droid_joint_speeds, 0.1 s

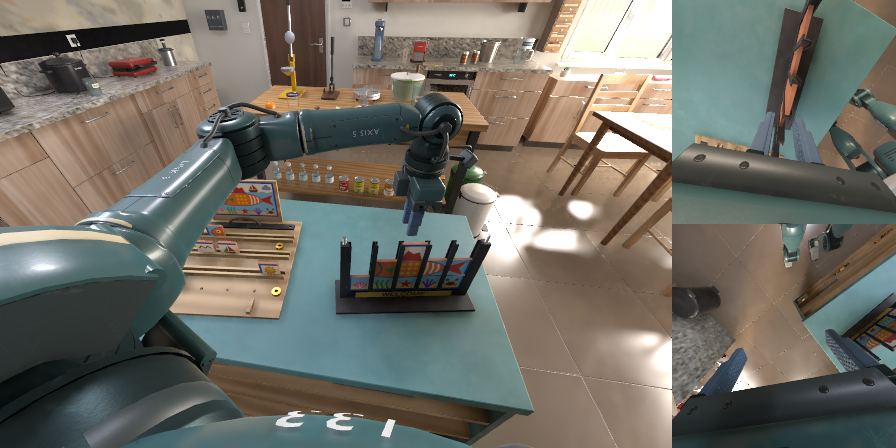R joints 135 60 -99 120 -55 104 -117, 320 -240 418, 0 0 -100, 0 100 0, 110. L joints 90 32 -85 84 -91 95 -2, 523 155 239, 0 1 -100, -81 -58 -1, 27. Torso joints 496. Base. Head 34 40. Camera 100 48 583, 63 43 -64, 56 -83 0

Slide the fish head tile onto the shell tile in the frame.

[0.01, 0.00, 0.01, 0.02, 0.01, 0.00, 0.02, 0.00, 0.00, 0.02, 0.00, 0.03, 0.00, 0.00, 0.02, 0.76, 0.000, -0.009, 0.010, -0.02, 0.00, 0.00]
